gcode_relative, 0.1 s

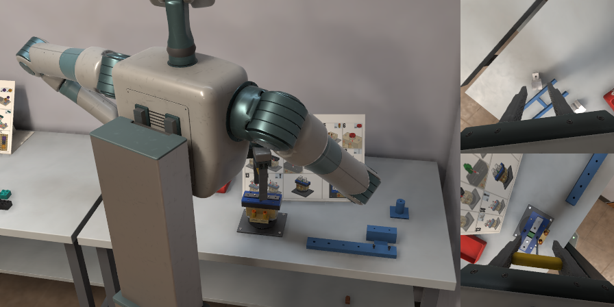R 362 5 1009, 0 0 -100, -72 -69 -1, 79. L 230 437 913, 0 0 -100, 98 -21 0, 52. Base. Camera -837 -801 2019, 68 52 -52, 59 -81 -4

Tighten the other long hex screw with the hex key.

T1 G91 G1 X0.0 Y0.0 Z0.8 A-0.2 B0.1 C11.4 S69.0
